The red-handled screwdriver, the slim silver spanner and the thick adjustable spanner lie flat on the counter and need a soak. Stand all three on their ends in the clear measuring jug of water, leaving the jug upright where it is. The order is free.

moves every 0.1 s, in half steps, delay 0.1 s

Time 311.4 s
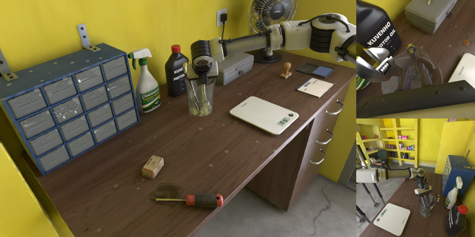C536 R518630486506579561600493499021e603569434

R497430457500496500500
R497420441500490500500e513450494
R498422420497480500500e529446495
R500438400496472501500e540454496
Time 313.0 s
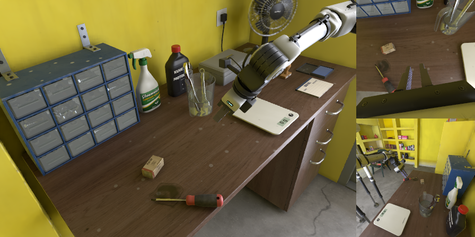C536 R523616403458585531556498583021e623557434

R512526376495456497500
R511530379498460497500
R508536387498466497500
R500542400496472495500e422514488
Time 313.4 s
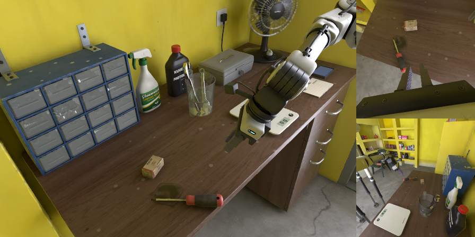C536 R525621376453587514527499596021e613561435

R492544435498482497500
R488538469497490500500
R491522489
R496508498
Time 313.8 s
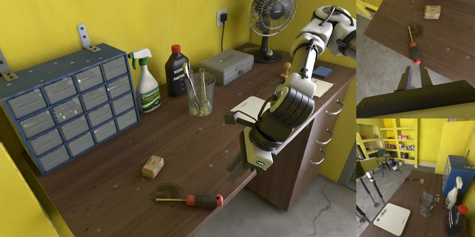C536 R523631361453588506512500599021e600565433

hold
R500500500
R498502501500500500540
R491516502500500500540
